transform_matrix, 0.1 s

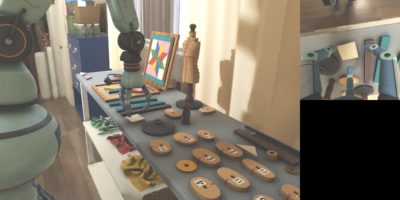R 352 56 49, -1 0 -100, 61 79 0, 78, tips 0 -47 147, 41 23 147, -40 23 147. Base. Camera 29 -767 394, 41 85 -33, 90 -43 -1
matrix: -0.791 0.612 -0.005 0.352 0.612 0.791 0.000 0.056 0.004 -0.003 -1.000 0.049; gripper: 0.078; thumb: 0.000 -0.047 0.147; index: 0.041 0.023 0.147; middle: -0.040 0.023 0.147
base: 0.000 0.000 0.000

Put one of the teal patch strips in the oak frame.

matrix: -0.790 0.613 -0.006 0.350 0.613 0.790 -0.006 0.044 0.001 -0.008 -1.000 0.046; index: 0.041 0.024 0.147; middle: -0.041 0.023 0.147
